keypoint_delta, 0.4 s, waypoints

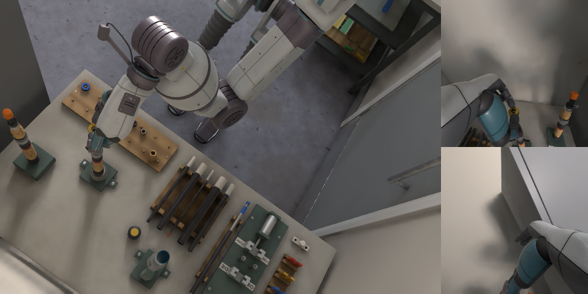R -150 474 576, 21 43 -88, -91 -25 -34, 119, tips 21 -14 152, 30 130 154, 6 130 155. L -63 857 331, -39 92 1, 8 2 100, 8, tips 25 -37 133, 26 -77 136, 9 -55 83. Camera 1957, 23 91 34, 97 -25 0

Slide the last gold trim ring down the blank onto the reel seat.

R499500501501500499501500499t500500500 L500510500498500493500500509t500497499i500503499m500500499
